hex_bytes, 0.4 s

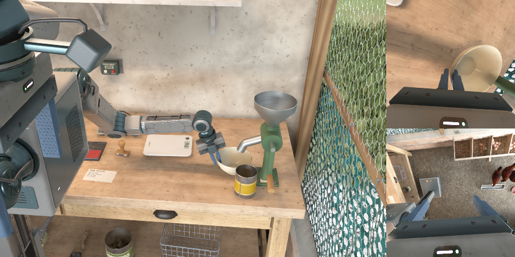R -166 253 309, 0 100 0, -9 0 -100, 110. L 104 977 1326, 31 95 5, 94 -31 13, 10. Camera 1897, 0 53 85, 100 0 0

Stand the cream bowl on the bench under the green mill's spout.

7FF8008008008008000008087E78508227E27F795C
